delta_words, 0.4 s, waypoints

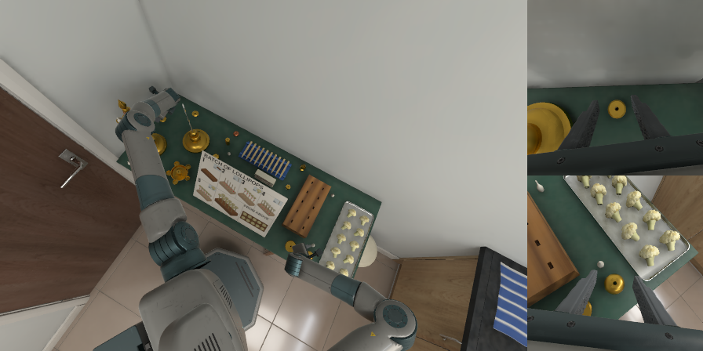R 322 1154 32, 47 87 15, 31 0 -95, 68. L -465 1184 762, -46 87 19, 38 0 93, 60. Base. Camera 1227, 8 94 34, 100 -9 0

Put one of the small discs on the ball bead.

R right 0 L down 27 tipaway 0 B500500500
